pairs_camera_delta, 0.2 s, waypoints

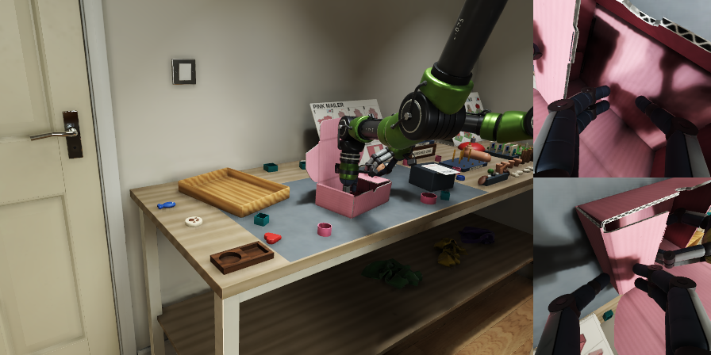R 365 -16 1300, -69 68 25, -60 -34 -72, 32, tips 0 -25 146, 12 23 146, -12 24 147. L 271 54 1250, 16 66 73, -33 73 -59, 34, tips 0 27 145, 12 -24 147, -12 -24 147. Base. Camera 1277, 3 -95 -32

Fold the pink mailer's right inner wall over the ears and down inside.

R: position x=-7 y=+17 z=+2 rotation rx=+16.6 ry=+5.5 rz=-10.0 grip=+1 thumb thumb_x=+0 thumb_y=+0 thumb_z=+0 index index_x=+0 index_y=+4 index_z=+2 middle middle_x=+0 middle_y=+0 middle_z=+0 | L: position x=+0 y=+10 z=-1 rotation rx=-0.3 ry=+0.0 rz=-0.2 grip=+19 thumb thumb_x=+0 thumb_y=+20 thumb_z=+2 index index_x=+0 index_y=+0 index_z=+0 middle middle_x=+0 middle_y=+0 middle_z=+0 | base forward=+0 left=+0 turn_left=+0.0
